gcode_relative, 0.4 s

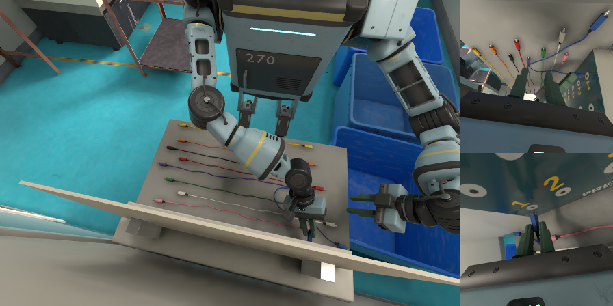R 570 190 72, 58 39 -71, -2 -87 -50, 13. L 476 294 134, -13 -56 -82, 98 -22 0, 30. Base. Camera 675 -15 765, -42 -12 -90, -21 98 -3

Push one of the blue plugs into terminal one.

T1 G91 G1 X15.4 Y-0.7 Z0.4 A0.0 B0.0 C0.0 S0.0
